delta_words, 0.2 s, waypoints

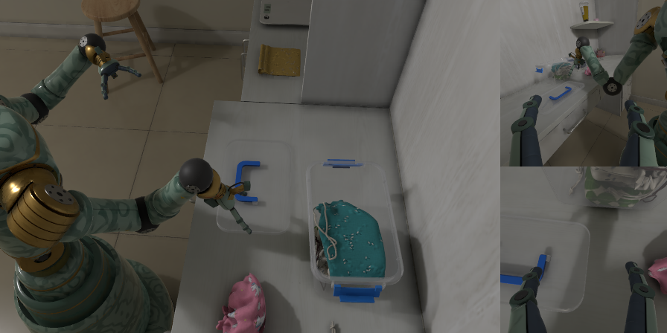R -19 825 501, 55 83 2, 10 -4 -99, 83, tips 0 -50 96, 0 49 97. L -331 737 819, 58 8 -81, -80 23 -55, 83, tips 0 50 96, 0 -49 97. Camera 915, -1 80 60, 100 1 0

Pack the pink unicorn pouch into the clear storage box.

R left 1 up 3 near 25 tipnear 4 ccw 8 tipleft 1t500500500i500500500 L right 0 tipaway 0
